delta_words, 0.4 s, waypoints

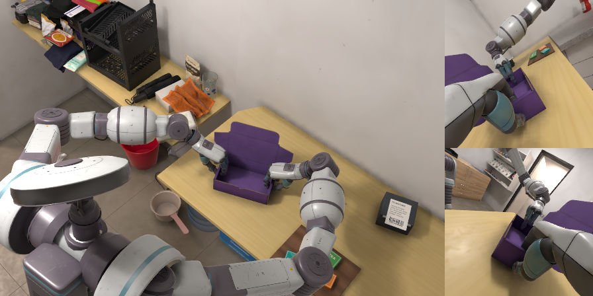R 234 1549 1085, -23 97 13, -91 -26 33, 0, tips 21 43 153, 25 69 154, 9 57 76. L 35 1547 1151, 27 96 -4, -91 27 31, 0, tips 22 -44 152, 25 -70 153, 9 -56 77. Base. Camera 2486, 2 77 63, 100 -3 0

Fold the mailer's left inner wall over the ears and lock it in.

R left 1 down 17 near 2 tipnear 1t501508498i501495499m500498502 L right 2 down 24 away 1 tipaway 0t501494499i501505499m500500502 B500500500
